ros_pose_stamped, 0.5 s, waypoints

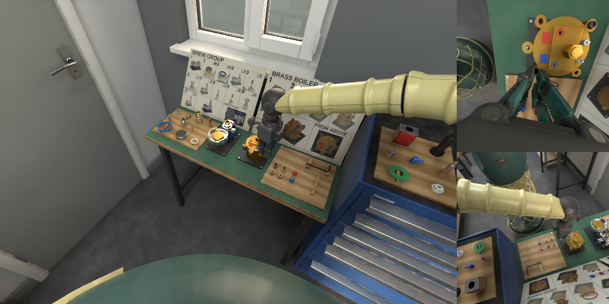R 701 175 838, 0 0 -100, 97 -26 0, 8. Camera 120 36 1473, 60 31 -74, 46 -89 0
pose: {position: {x: 0.7013, y: 0.1750, z: 0.8385}, orientation: {x: 0.794, y: 0.607, z: 0.000, w: 0.001}}
gripper: {position: 0.0080}

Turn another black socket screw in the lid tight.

pose: {position: {x: 0.6891, y: 0.1835, z: 0.8374}, orientation: {x: 0.961, y: 0.275, z: -0.001, w: 0.001}}
gripper: {position: 0.0000}
